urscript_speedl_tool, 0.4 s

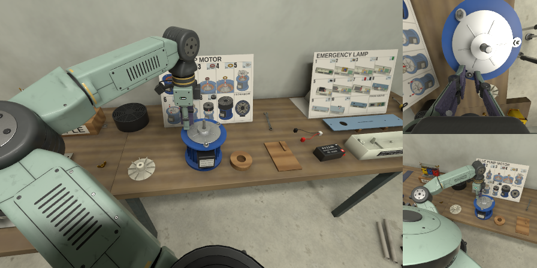R -49 365 449, 0 100 0, -3 0 -100, 18. Base. Camera 514, 0 68 73, 100 0 0

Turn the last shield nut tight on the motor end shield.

speedl(in_tool([0.002, -0.001, 0.000, 0.00, -0.01, -1.12]), a=5)
rq_move(255)
set_base([0.000, 0.000, 0.000])
